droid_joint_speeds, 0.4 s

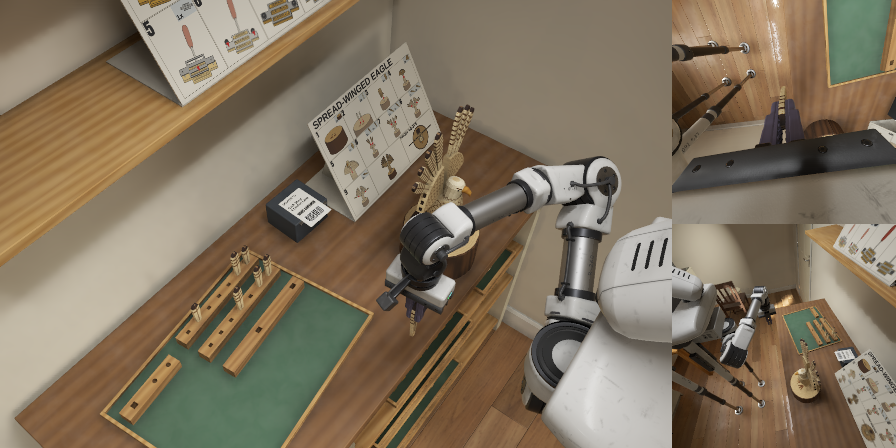R joints 72 116 -54 131 -48 97 156, 510 32 1166, 0 -1 -100, 100 7 0, 6. Torso joints 670. Base. Camera 234 622 2209, 39 -50 -78, -80 -60 -1

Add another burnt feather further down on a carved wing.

[-0.01, 0.01, 0.00, 0.00, 0.00, 0.00, 0.00, 1.00, 0.000, 0.034, -0.136, 0.000]
